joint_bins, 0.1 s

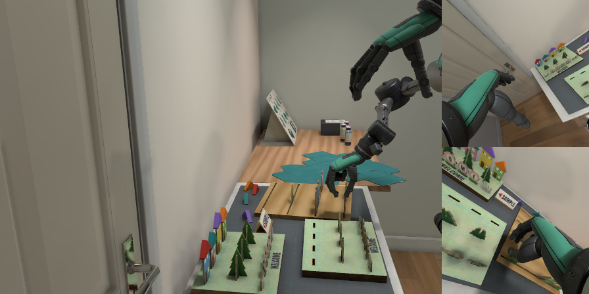R joints 60 47 -94 124 18 -79 91, 393 -93 119, 3 0 -100, 100 -6 3, 16, tips 15 31 124, 24 62 126, 7 62 125, -10 40 66, -21 40 59. L joints -4 79 51 116 86 -102 18, 348 430 506, 0 0 -100, -100 -1 0, 96, tips 15 12 123, 21 -106 124, 4 -106 125, -13 -107 122, -28 -104 102. Torso joints 387. Base. Camera 485 1252 621, 20 -95 -25, -98 -20 -4

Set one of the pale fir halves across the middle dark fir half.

130 146 127 135 130 139 125 43 128 128 128 128 128 128 128 128 128 128 128 128 128 128 128 128 129 128 128 128 128 128 255 128 128 128 128 128 128 128 128 128 128 128 128 128 128 128 127 128 128 128
